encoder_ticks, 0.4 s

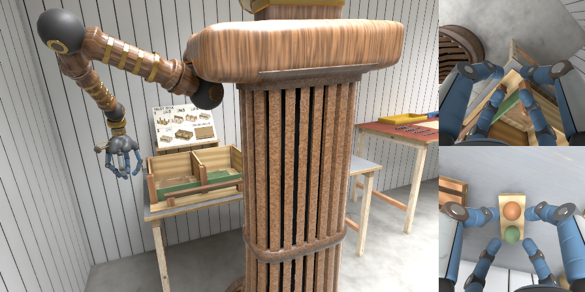R joints 40 81 -106 72 86 -73 -27, 796 -309 123, -1 -1 -100, 49 87 -1, 63, tips 0 -41 179, 41 0 179, 0 41 179, -41 0 179. L joints 107 118 -118 133 95 -51 -79, 323 583 269, 0 0 -100, 11 99 0, 44, tips 0 32 179, 31 0 179, 0 -32 179, -31 0 179. Torso joints 395. Base. Camera -782 474 683, 91 -28 -30, -31 -95 -7
2501,2972,848,2864,3028,1219,1741,63,0,-41,179,41,0,179,0,41,179,-41,0,179,3265,3395,707,3561,3126,1464,1149,44,0,32,179,31,0,179,0,-32,179,-31,0,179,395,0,0,2048

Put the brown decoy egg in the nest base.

2494,2941,841,2838,3006,1237,1732,61,0,-40,179,41,0,179,0,40,179,-41,0,179,3266,3395,707,3561,3126,1464,1149,44,0,31,179,31,0,179,0,-31,179,-31,0,179,395,0,0,2048
